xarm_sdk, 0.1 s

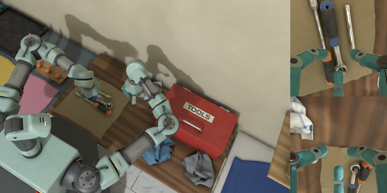R 527 -124 110, 0 0 -100, -90 43 0, 38, tips 0 -30 146, 22 13 145, -22 13 145. L 444 55 90, 27 4 -96, 90 35 27, 44, tips 0 30 146, 26 -15 147, -26 -15 147. Base. Camera -85 -412 1232, 49 18 -85, 49 -87 10
right.set_servo_cartesian([526.6, -123.7, 110.2, 179.9, 0.1, -115.7])
right.set_gripper_position(226)
right.move_thumb(0.0, -30.1, 145.7)
right.move_index(21.7, 12.6, 145.1)
right.move_middle(-22.0, 12.7, 145.0)
left.set_servo_cartesian([444.5, 54.9, 89.9, 164.5, 3.5, 110.2])
left.set_gripper_position(261)
left.move_thumb(0.0, 29.7, 146.3)
left.move_index(25.9, -14.9, 146.8)
left.move_middle(-25.7, -15.1, 146.8)
base.move(0.0, 0.0, 0.0)

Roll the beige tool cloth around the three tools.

right.set_servo_cartesian([529.9, -114.5, 105.8, 179.8, 0.1, -120.2])
right.set_gripper_position(229)
right.move_thumb(0.0, -29.5, 146.3)
right.move_index(23.1, 13.2, 145.9)
right.move_middle(-23.2, 13.2, 145.8)
left.set_servo_cartesian([460.8, 78.2, 94.5, 168.6, 3.9, 114.3])
left.move_thumb(0.0, 30.1, 146.4)
left.move_index(26.0, -14.5, 146.1)
left.move_middle(-25.7, -14.9, 147.0)
